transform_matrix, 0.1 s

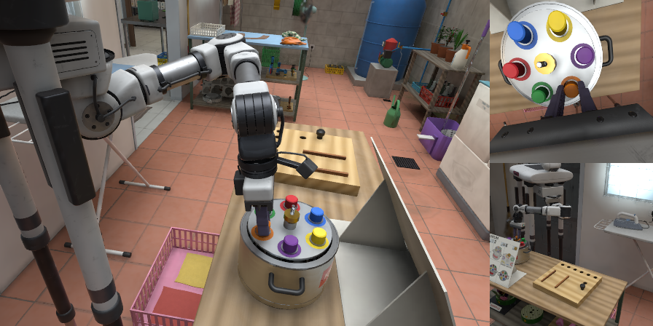R 347 -379 162, 7 -16 -99, -86 -51 2, 26. Base. Camera -50 -595 570, 70 48 -52, 60 -80 7
matrix: 0.506 -0.859 0.071 0.347 -0.845 -0.511 -0.156 -0.379 0.171 0.019 -0.985 0.162; gripper: 0.026
base: 0.000 0.000 0.000

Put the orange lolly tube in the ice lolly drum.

matrix: 0.506 -0.860 0.072 0.346 -0.846 -0.510 -0.156 -0.379 0.171 0.018 -0.985 0.159; gripper: 0.016
